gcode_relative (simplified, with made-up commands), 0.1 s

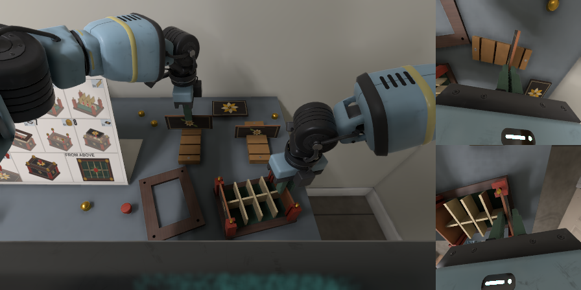R 356 -170 64, -1 1 -100, 23 -97 -1, 17. L 574 88 110, 0 0 -100, 100 1 0, 3. Base. Head 0 50. Camera 93 0 541, 64 0 -77, 0 -100 0

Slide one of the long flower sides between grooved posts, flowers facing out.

T2 G91 G1 X0.0 Y0.0 Z0.0 A0.0 B0.0 C0.0 S0.4
